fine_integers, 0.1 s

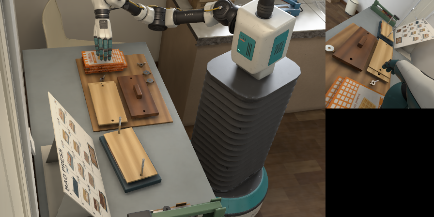R 500 -433 123, 1 4 -100, 51 86 4, 96, tips 16 -23 117, 21 116 118, 4 116 120, -13 117 115, -27 111 97. Base. Camera 1465 850 1251, -55 -51 -67, -75 65 12
49990,-43309,12345,-8322,-30242,-667,9600,1555,-2262,11742,2104,11602,11784,419,11609,11958,-1272,11741,11523,-2740,11106,9741,0,0,0

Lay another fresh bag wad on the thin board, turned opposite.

48300,-45363,11148,-6997,-30595,-561,9556,1482,-2278,11702,2104,11599,11788,421,11612,11953,-1269,11744,11518,-2850,11360,9499,-4,7,0
